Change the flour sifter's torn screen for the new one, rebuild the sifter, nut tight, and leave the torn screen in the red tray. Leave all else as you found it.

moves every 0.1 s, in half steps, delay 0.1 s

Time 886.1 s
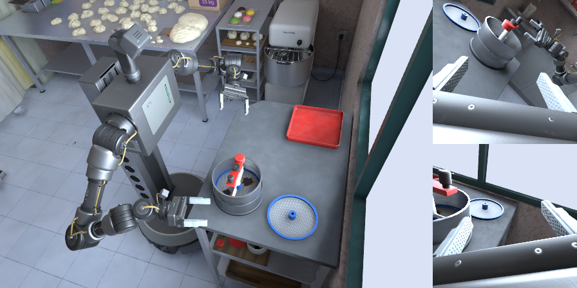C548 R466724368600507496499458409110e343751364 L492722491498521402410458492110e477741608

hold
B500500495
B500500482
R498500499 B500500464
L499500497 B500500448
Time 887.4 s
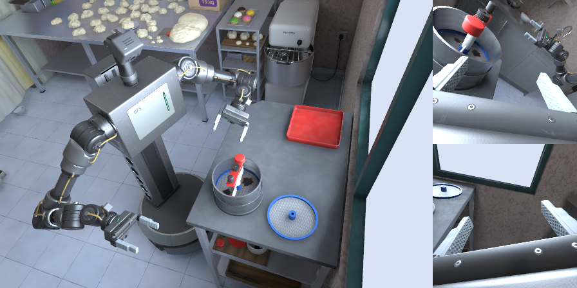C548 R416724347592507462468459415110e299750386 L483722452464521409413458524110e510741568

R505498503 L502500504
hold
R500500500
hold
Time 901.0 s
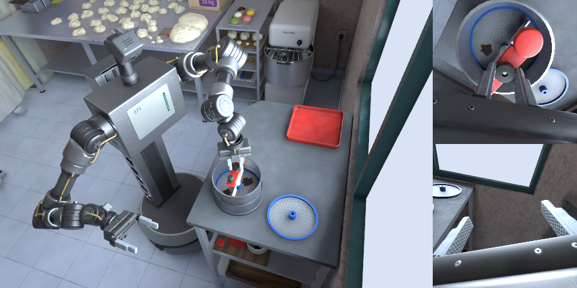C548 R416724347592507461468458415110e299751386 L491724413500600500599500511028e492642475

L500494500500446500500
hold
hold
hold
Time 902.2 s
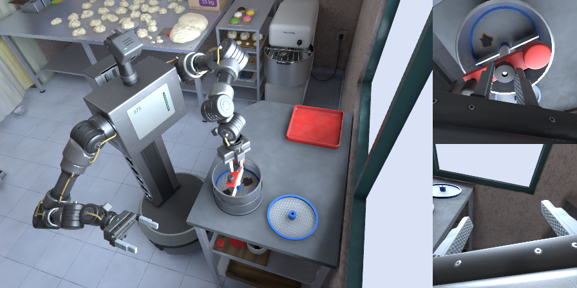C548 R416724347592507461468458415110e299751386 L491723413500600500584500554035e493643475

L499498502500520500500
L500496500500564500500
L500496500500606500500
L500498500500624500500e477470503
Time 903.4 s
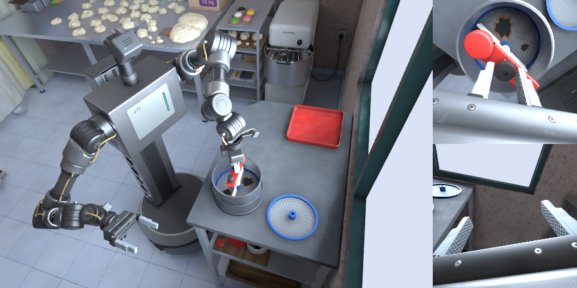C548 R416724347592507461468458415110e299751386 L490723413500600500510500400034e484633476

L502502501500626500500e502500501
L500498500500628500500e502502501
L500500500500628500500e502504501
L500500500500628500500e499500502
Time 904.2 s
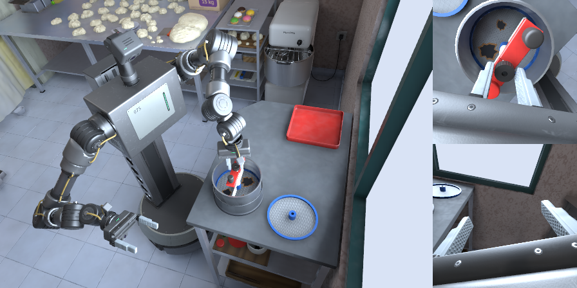C548 R416724347592507461468458415110e299751386 L491723413500600500400500509034e485633476

L500500500500628500500e500500500
L500500500500628500500e500500500
L502500501500626500500e500500500
L501502503500628500500e500502500
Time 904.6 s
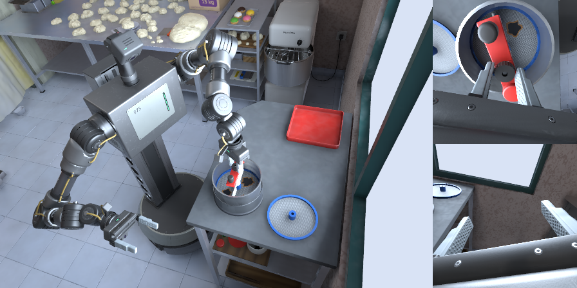C548 R416724347592507461468458415110e299751386 L491723413500600500444500583034e485633476

L500500500500608500483
L500500500502564501500
L500498500502522501500
hold
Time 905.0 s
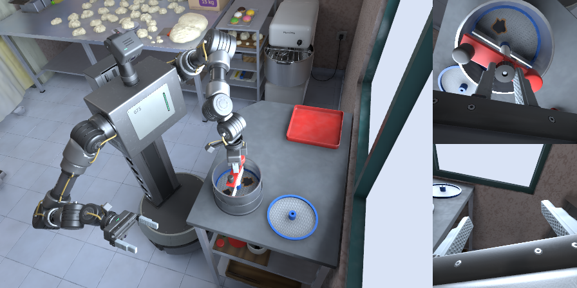C548 R416724347592507461468458415110e299751386 L491724413500600500502500600028e484633476

L500498500500482500500
L500498500500436500500
L500498500500394500500
L500498500500376500500
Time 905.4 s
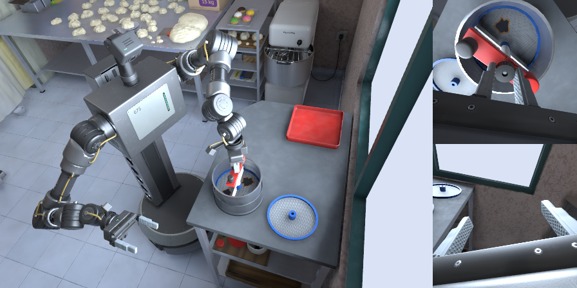C548 R416724347592507461468458415110e299751386 L491724413500600500475500597028e485634476

L500498500500372500500
L500498500500372500500
L500498500500372500500
L500496500500374500500
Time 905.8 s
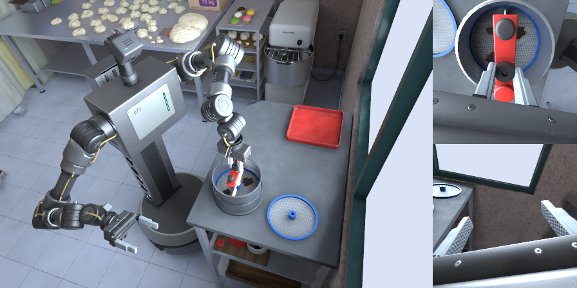C548 R416724347592507461468458415110e299751386 L491723413500600500410500543028e490639476

L500496500500372500500e511514497
L500496500500372500500e503502499
L500496500500372500500e498498499
L500496500500372500500e498498499
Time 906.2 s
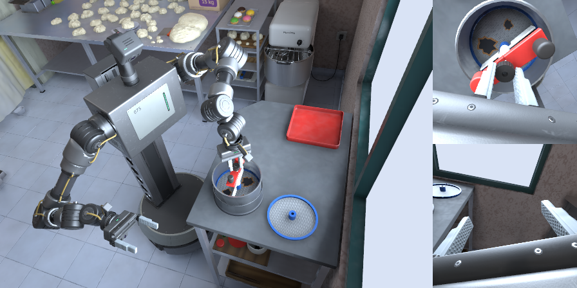C548 R416724347592507461468458415110e299751386 L491723413500600500406500467028e492642475

L500496500500372500500e497496501
L500496500500374500500e497496501
L500496500500374500500e498498499
L500496500500372500500e497496501
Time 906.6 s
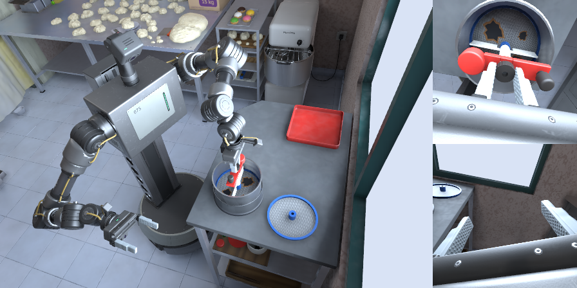C548 R416724347592507461468459415110e299751386 L491723413500600500476500403028e492642475

L500496500500372500500e496496500
L500494500501372498500e497500498
L500494500501372498500e497498501
L500494500500372500500e497496501
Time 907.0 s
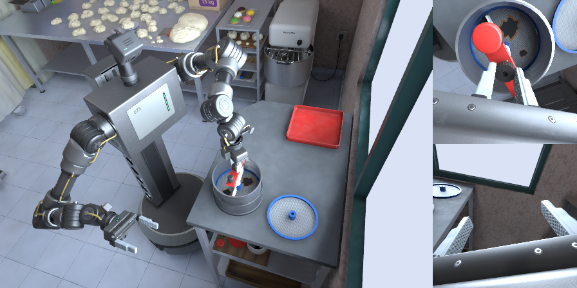C548 R416724347592507461468459415110e299751386 L491723413500600500551500414028e492642475

L500494500500374500500e497496501
L500494500500372500500e500498500
L500494500500372500500e497496501
L500494500500372500500
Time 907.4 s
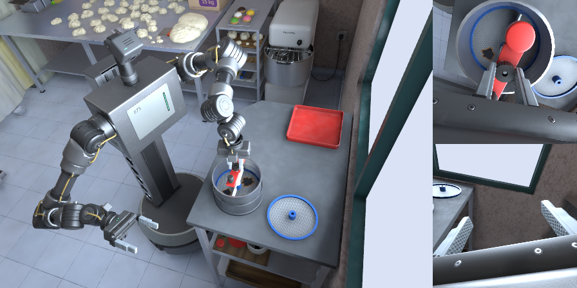C548 R416724347592507461468458415110e299751386 L491723413500600500600500495028e492642475

L500494500500390500500e502502501
L500494500500436500500
hold
hold
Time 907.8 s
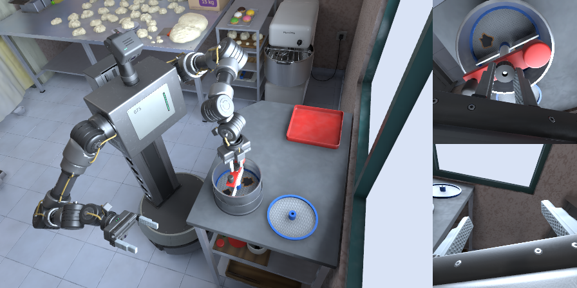C548 R416724347592507461468458415110e299751386 L491723413500600500584500554028e493642475

L500500500500500500500
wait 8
L500500500500500500510
L500500500500500500507
hold
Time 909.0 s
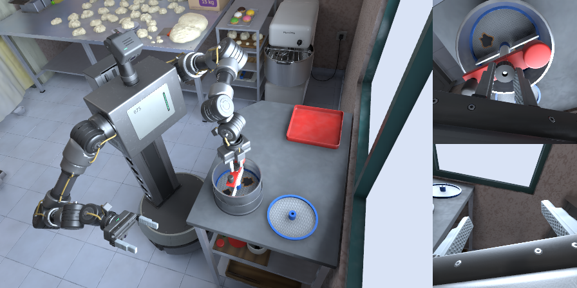C548 R416724347592507461468458415110e299751386 L491723413500600500584500554028e493643475

hold
L500498500500522500500
L499496502500568500500
L499494502500608500500
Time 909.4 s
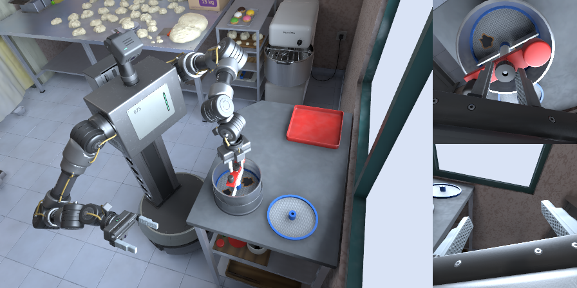C548 R416724347592507461468458415110e299751386 L491723413500600500586500550035e492642475

L499496502500626500500e478470505
L500498500500628500500
L500500500500628500500
L500500500500628500500e476474504
